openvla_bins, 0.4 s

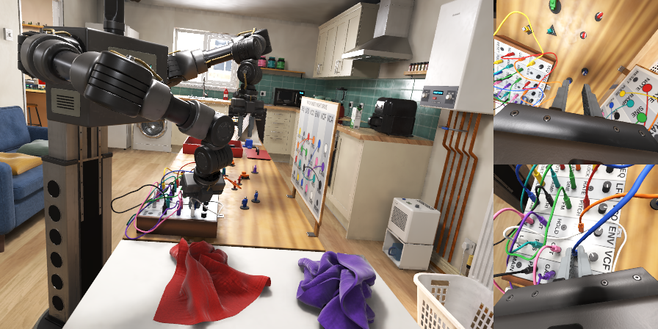R -151 114 971, -33 64 69, 89 -3 45, 9. L -6 -112 1206, -8 98 19, 96 3 29, 26. Base. Camera 1215, 10 -97 -23

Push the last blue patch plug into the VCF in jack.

128 124 127 128 128 128 0 128 128 128 128 128 128 60 128 128 128
